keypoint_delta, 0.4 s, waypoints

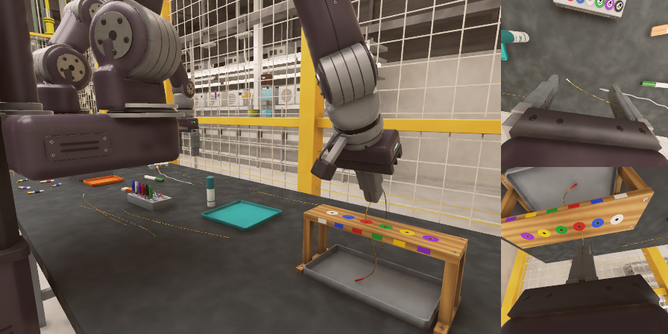R 213 136 478, 40 82 41, -72 0 70, 0. L -237 137 1045, 0 100 0, -75 0 66, 94. Base. Camera 295, 0 19 98, 100 1 0

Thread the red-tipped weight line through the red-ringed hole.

R500500500519500482482500518 L500500500 B501500500
